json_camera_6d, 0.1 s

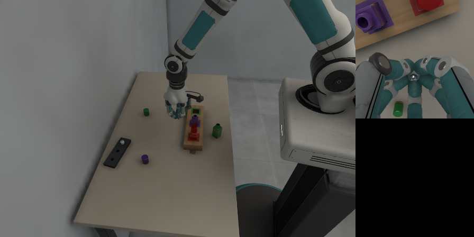R -1 -17 968, 1 73 69, -99 11 -10, 9, tips 0 -14 146, 11 -4 146, 7 9 146, -7 10 146, -13 -4 146. Base. Camera 771, -2 -73 -68
{"arm": {"position": [-0.001, -0.017, 0.968], "rotation": [0.152, 0.676, -0.721, -0.988, 0.113, -0.103], "gripper": 0.009, "thumb": [0.000, -0.014, 0.146], "index": [0.011, -0.004, 0.146], "middle": [0.007, 0.009, 0.146], "ring": [-0.007, 0.010, 0.146], "little": [-0.013, -0.004, 0.146]}, "base": [0.000, 0.000, 0.000]}

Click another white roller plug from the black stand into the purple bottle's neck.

{"arm": {"position": [0.043, -0.036, 0.976], "rotation": [0.288, 0.653, -0.700, -0.957, 0.215, -0.193], "gripper": 0.020, "thumb": [0.000, 0.010, 0.128], "index": [-0.020, 0.007, 0.119], "middle": [-0.014, -0.018, 0.119], "ring": [0.012, -0.018, 0.118], "little": [0.020, 0.004, 0.120]}, "base": [0.000, 0.000, 0.000]}
